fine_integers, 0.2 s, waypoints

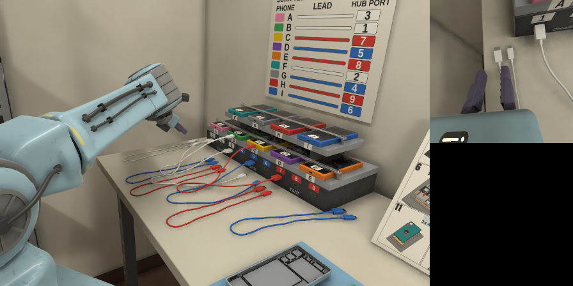R 837 147 880, 64 -37 -67, -51 -86 0, 24. Base. Camera -95 -330 1213, 88 33 -34, 37 -93 3
83747,14703,88045,25975,-7115,11575,2401,0,0,0

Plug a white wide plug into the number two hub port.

84248,14405,87445,25979,-7114,11579,2101,11,3,-2
